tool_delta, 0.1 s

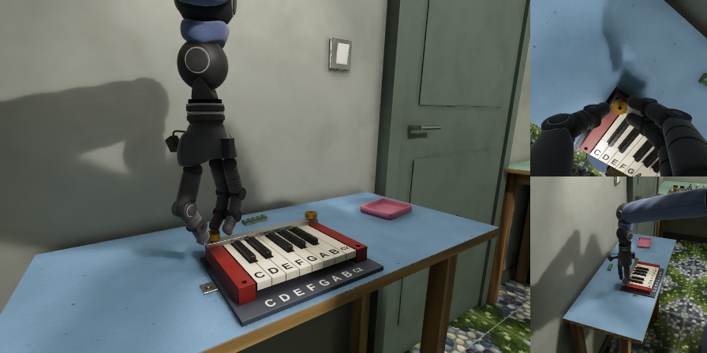R -94 176 445, 0 100 0, 50 0 87, 27, tips 0 -25 176, 15 23 178, -15 24 178. Base. Camera 1047, 0 20 98, 100 1 0

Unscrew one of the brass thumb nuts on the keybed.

R501501500500501549501t500500500i500500500m500501500 B500500500
